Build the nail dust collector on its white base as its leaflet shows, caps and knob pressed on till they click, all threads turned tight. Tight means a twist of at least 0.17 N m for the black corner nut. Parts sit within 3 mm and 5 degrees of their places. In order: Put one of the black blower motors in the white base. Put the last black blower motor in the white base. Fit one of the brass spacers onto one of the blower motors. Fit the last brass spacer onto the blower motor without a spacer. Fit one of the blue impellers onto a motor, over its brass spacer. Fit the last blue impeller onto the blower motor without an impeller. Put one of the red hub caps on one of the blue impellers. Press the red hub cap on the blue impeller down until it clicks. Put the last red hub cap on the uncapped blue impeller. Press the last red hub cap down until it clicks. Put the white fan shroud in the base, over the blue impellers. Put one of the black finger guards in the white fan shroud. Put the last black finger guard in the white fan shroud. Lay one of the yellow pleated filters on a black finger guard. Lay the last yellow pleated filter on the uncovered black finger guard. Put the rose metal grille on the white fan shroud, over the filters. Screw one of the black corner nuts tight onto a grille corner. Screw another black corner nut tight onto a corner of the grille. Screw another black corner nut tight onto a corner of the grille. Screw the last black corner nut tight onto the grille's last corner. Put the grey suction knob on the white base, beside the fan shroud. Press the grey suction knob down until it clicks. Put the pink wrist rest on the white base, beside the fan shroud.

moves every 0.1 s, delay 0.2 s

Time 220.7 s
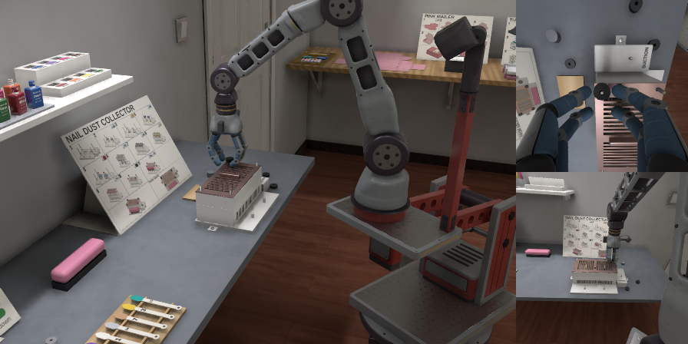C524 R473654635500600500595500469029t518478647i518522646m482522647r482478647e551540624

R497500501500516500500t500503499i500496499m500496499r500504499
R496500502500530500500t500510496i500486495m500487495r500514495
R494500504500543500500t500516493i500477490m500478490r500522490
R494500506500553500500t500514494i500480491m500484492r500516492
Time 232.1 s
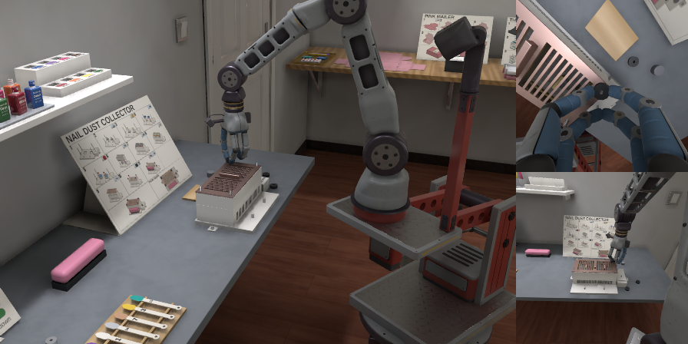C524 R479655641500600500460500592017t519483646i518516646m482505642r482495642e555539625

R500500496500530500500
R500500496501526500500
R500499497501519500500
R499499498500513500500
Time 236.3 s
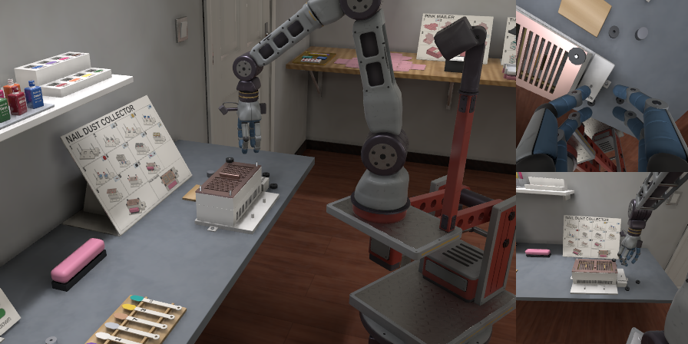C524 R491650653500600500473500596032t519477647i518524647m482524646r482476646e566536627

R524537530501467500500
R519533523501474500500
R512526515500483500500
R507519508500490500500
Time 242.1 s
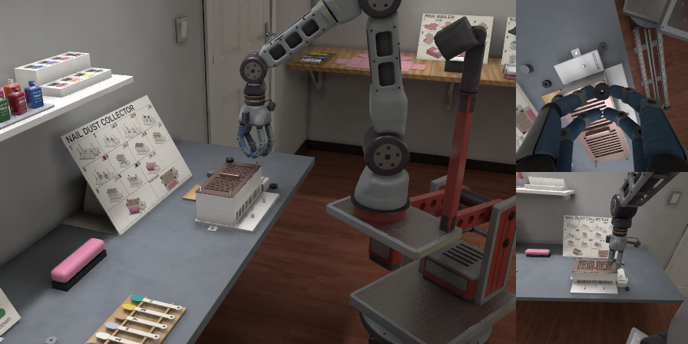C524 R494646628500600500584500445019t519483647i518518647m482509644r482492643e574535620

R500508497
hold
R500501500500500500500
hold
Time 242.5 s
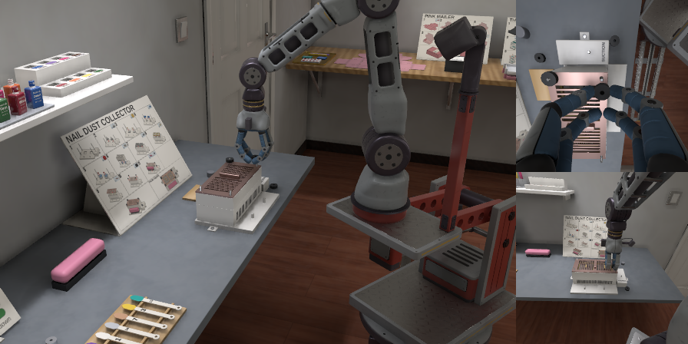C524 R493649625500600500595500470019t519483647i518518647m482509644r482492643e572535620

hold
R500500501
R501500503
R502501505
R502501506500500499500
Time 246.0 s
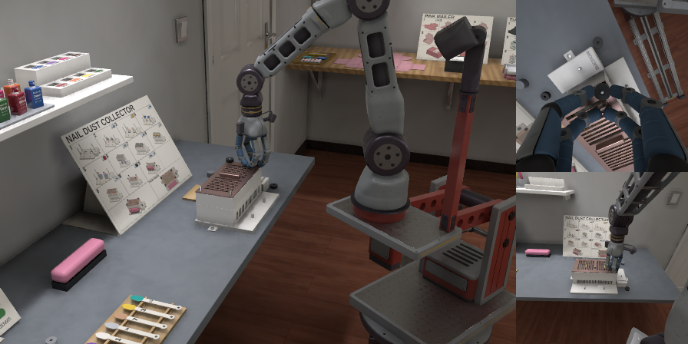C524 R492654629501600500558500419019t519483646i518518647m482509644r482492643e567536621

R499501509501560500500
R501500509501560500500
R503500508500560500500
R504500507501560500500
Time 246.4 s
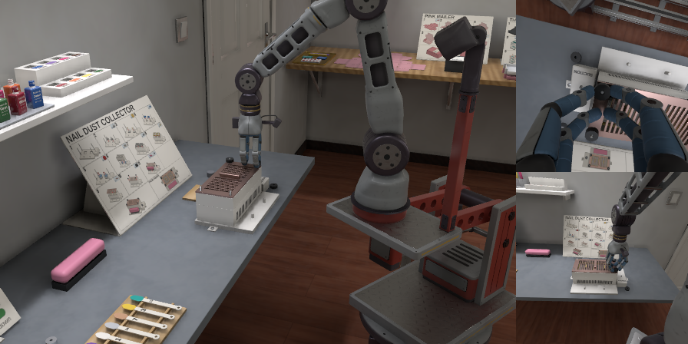C524 R491654633501600500480500402019t519483646i518518647m482509644r482492643e566536622

R506501507501561500500
R507501505501561500500
R508500504500561500500
R508500502501560500500
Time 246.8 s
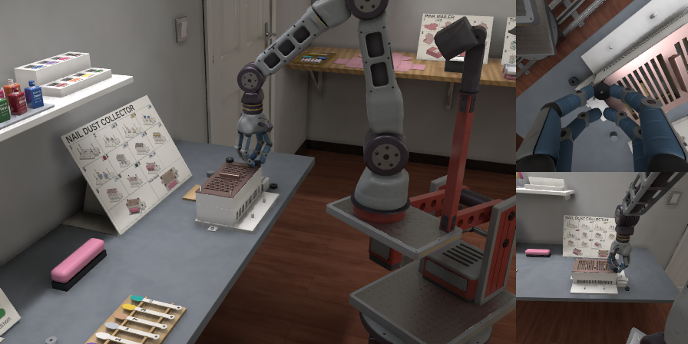C524 R493654636501600500414501449019t519483647i518518647m482509644r482492643e567536622

R509500500501560500500
R509500498501560500500
R508500496501561500500
R507500495501560500500
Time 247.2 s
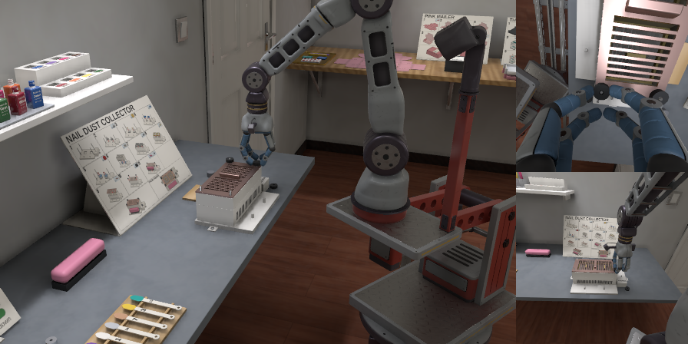C524 R497654636501600500404501529019t519482647i518517647m482509644r482492643e570535622

R506501493501560500500
R504501492500560500500
R502500491500561500500
R501500491501561500500
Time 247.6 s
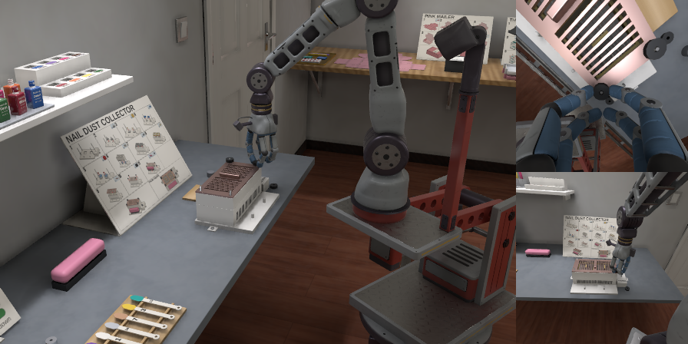C524 R499654634501600500457500590019t519482647i518517647m482509644r482492643e573535621

R499501491501560500500
R497501492500560500500
R495500493500561500500
R493500494500561500500
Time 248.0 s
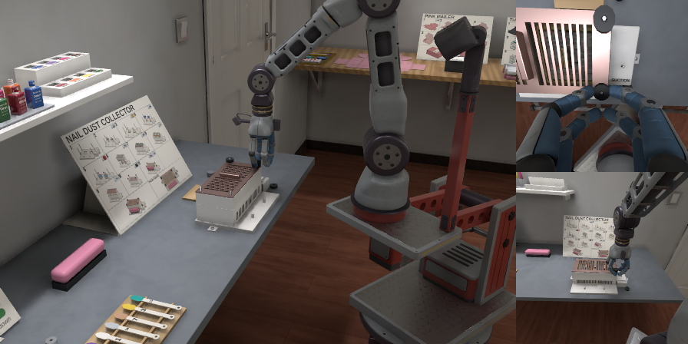C524 R499654630500600500537500593019t519482647i518517647m482509644r482492643e574535621

R492501495501559500500
R493501497500551500500
R494500498500540500500
R497500499500523500500
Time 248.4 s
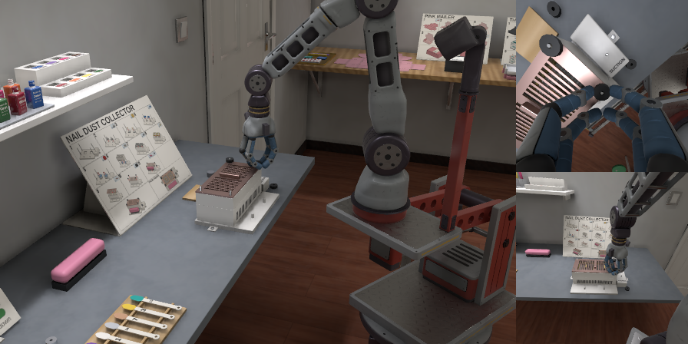C524 R497654628500600500593500536019t518483647i518518647m482509644r482492643e572535620

hold
hold
hold
R500500500500498500500t500504499i500494498
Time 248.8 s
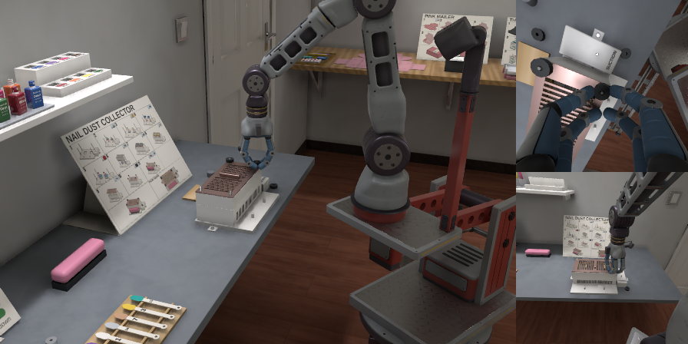C524 R496654628500600500600500509019t518483647i518518647m482509644r482492643e571535620

R501500500500496500500t499500500i500499500
R501499500500492500500t500499500i500501500m500501500r500499500
R502498501500488500500
R503499501500477500500t500499500i500501500m500502500r500498500
R505499502499466500500i500501500m500502500r500498500
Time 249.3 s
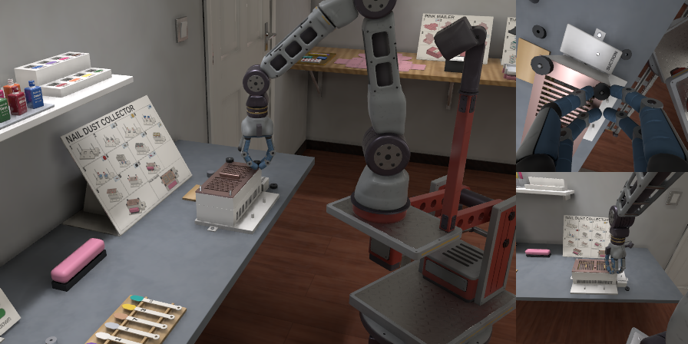C524 R496654628500600500599500514021t518482647i518519647m482509644r482492643e571535620

R506500504499452500500t500496500i500504500m500505501r500495501
R507500506500443500500m500504500r500496500
R507500507500438500500t500498500m500506501r500495501
R505500508500437500500i500500499m500506502r500494502
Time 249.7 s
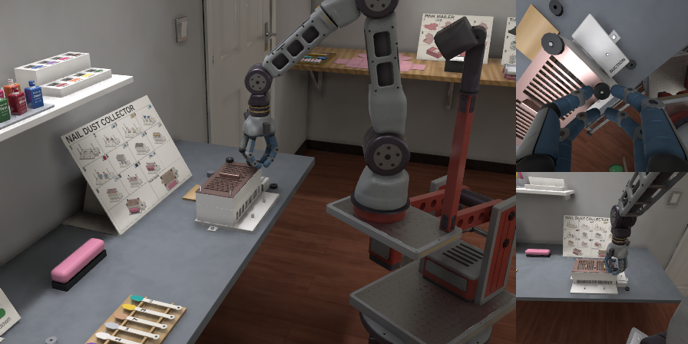C524 R498654628500600500583500555025t518480647i518521647m482512644r482489643e573535620

R502500509499437500500m500506502r500493502
R500500510500437500500m500505502
R498500510500437500500m500503501r500496501
R497500509500437500500
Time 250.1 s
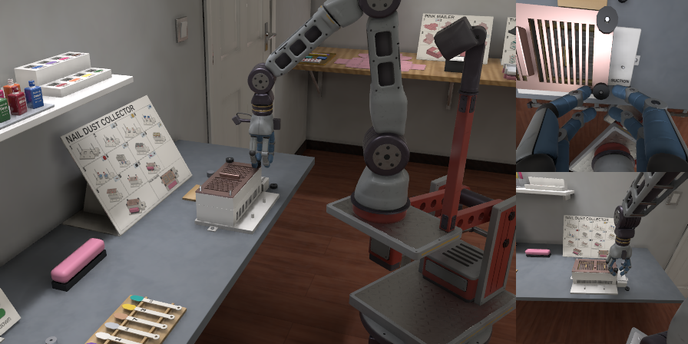C524 R500654631500600500513500599029t518478647i518522646m482519646r482482645e574535621

R495500508499437500500m500501500
R493500506499437500500
R492500505500437500500
R491500503500437500500
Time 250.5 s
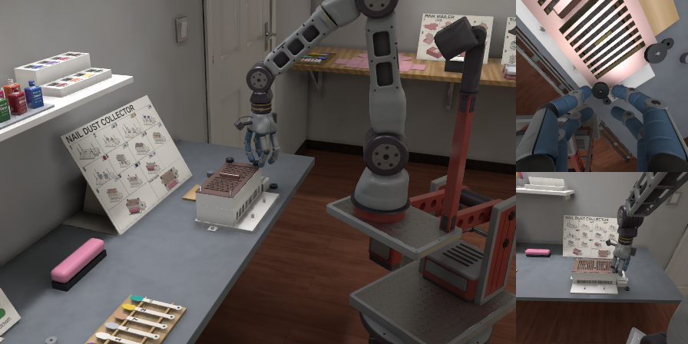C524 R499654635500600500433500574029t518478647i518522646m482521647r482478646e573535621

R490500501500437500500
R490501499499437500500
R491500497499437500500
R492500495499437500500
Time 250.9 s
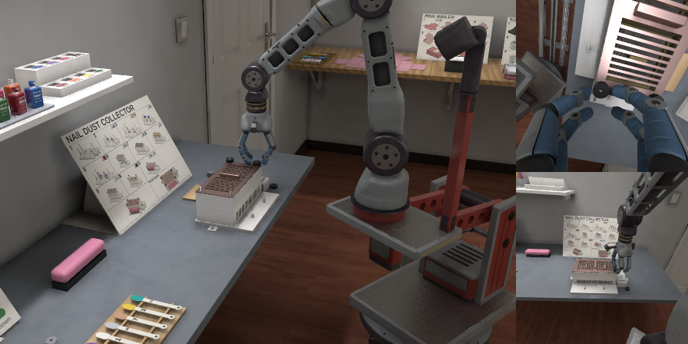C524 R495654637500600500400500496029t518478647i518522646m482522647r482478646e570535622

R493500493500437500500
R495500492500437500500
R497500491499437500500
R499500490499437500500
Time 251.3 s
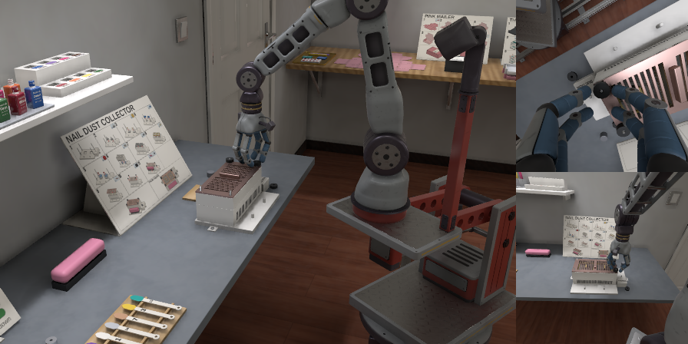C524 R492654635501600500438500421029t518478647i518522646m482522647r482478646e567536622

R500500490499437501500
R502500491500437501500
R504500492500437500500
R506500493500438500500
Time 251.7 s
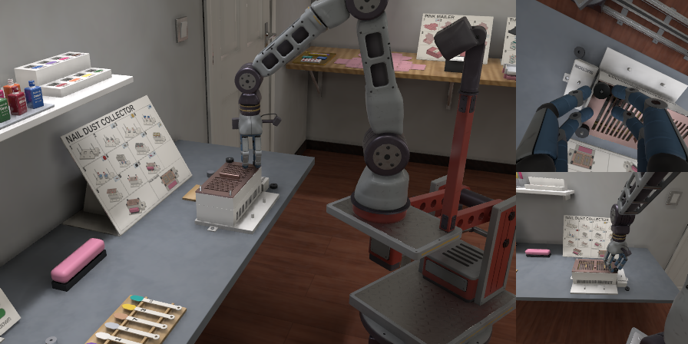C524 R491654631500600500520500402029t518478647i518522646m482522647r482478646e567536621

R507501495499443500500
R507502496499453500500
R504502498500471500500
R502501499500488500500
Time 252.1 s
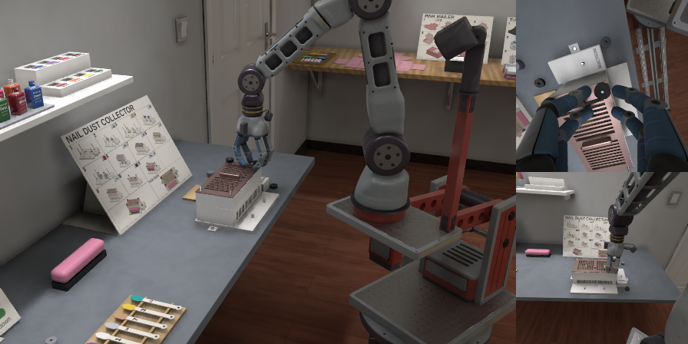C524 R493654628500600500586500450029t518478647i518522646m482522647r482478646e569535621

R500500500
hold
hold
R500500500500501500500t500505499i500497500m500497500r500502500
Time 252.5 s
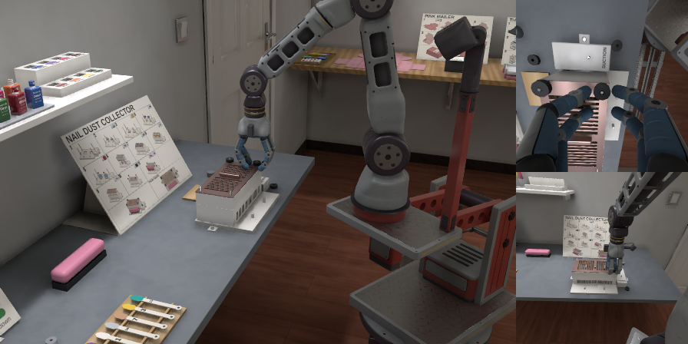C524 R494654628500600500597500474029t518478647i518522646m482522647r482478646e569535620

R500500500500503500500i500496500m500495500r500504500
R499500501500509500500t500504500
R498500501500516500500t500501500i500499500m500499500r500501500
R496500502500529500500t500511496i500485494m500486494r500514495
R494500503500542500500t500520490i500471486m500473486r500527487
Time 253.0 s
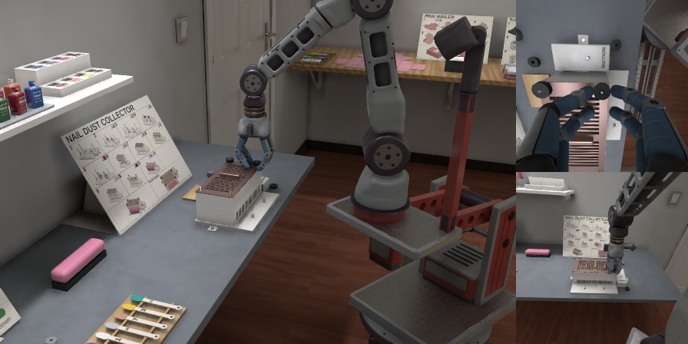C524 R494654628500600500595500469023t518481647i518520646m482518647r482481646e569535620

R493500506501554500500t500522489i500470485m500472485r500528486
R494499507501559500500t500520491i500472487m500484492r500516492
R496499509501562500500t500517493i500475490m500488495r500512495
R498499509500562500500t500516494i500478491m500490496r500510496
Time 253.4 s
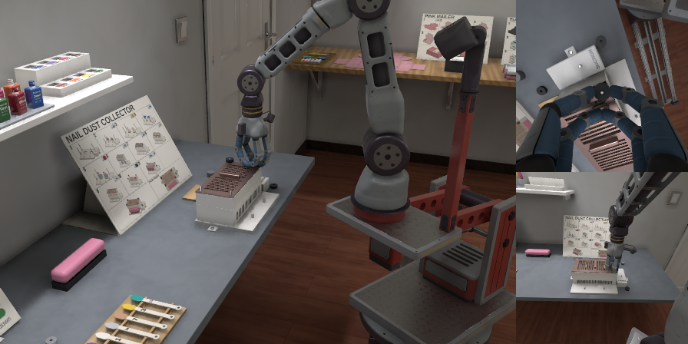C524 R492654629500600500566500425017t518484645i518517645m482505641r482494641e567536621

R499499509500562500500t500514495i500480492m500492497r500508497
R501500509500562500500t500511496i500484494m500496499r500504498
R503500509501562500500t501509497i500488496m500500501r500501500
R505500508501562499500t501506498i500492498m500503501r500497501
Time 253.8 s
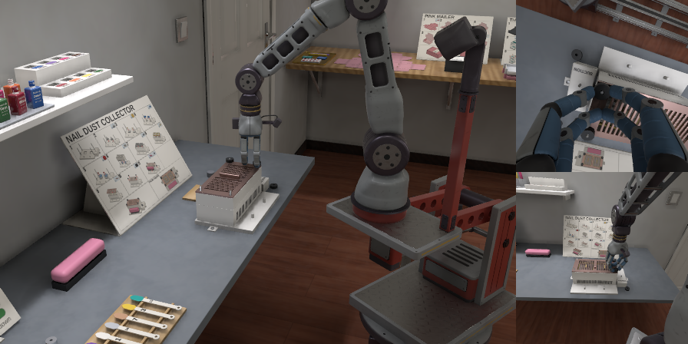C524 R491654633500600500487500401018t518484646i518517646m482505642r482494642e566536622

R507500507500562500500t500505499i500494499m500505502r500495502
R508500505500562500500t500504499i500496499m500505502r500494502
R509500503501562500500t500503499i500497499m500505502r500494502
R509500501501562499500i500498499m500504501
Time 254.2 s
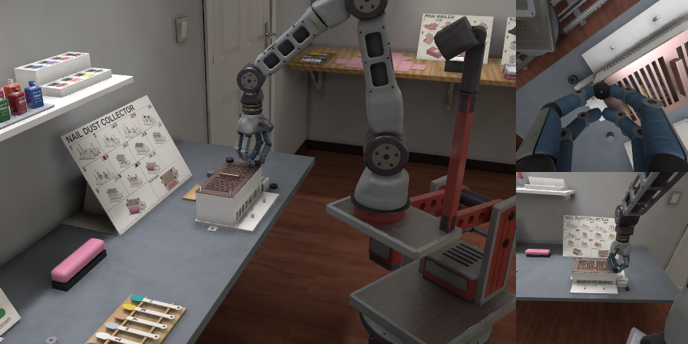C524 R493654636500600500417500444019t519483647i518518646m482508643r482491643e567536622

R509500499500563500500t500503499i500499500m500504501r500497501
R509500497500563500500t500503499r500497501
R508500495501562500500t500504498i500497499m500499500r500500499
R506500493501562500500t500506498i500495498m500497499r500503499
